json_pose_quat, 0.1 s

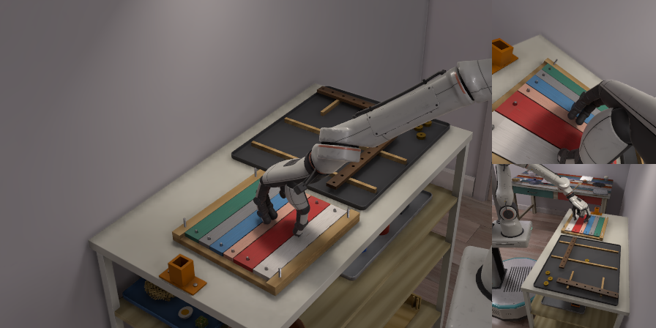R 586 60 56, 1 -1 -100, 94 -34 2, 60, tips 21 25 176, 33 107 178, 9 107 178, -14 59 83, -31 58 75. Base. Camera 121 1349 1132, 33 -77 -55, -93 -37 -4
{"arm": {"position": [0.586, 0.060, 0.056], "rotation": [0.008, 0.820, 0.573, 0.004], "gripper": 0.060, "thumb": [0.021, 0.025, 0.176], "index": [0.033, 0.107, 0.178], "middle": [0.009, 0.107, 0.178], "ring": [-0.014, 0.059, 0.083], "little": [-0.031, 0.058, 0.075]}, "base": [0.000, 0.000, 0.000]}

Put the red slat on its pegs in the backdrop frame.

{"arm": {"position": [0.583, 0.048, 0.082], "rotation": [0.009, 0.820, 0.573, 0.004], "gripper": 0.051, "thumb": [0.021, 0.028, 0.176], "index": [0.033, 0.106, 0.178], "middle": [0.009, 0.106, 0.178], "ring": [-0.014, 0.057, 0.093], "little": [-0.030, 0.056, 0.085]}}
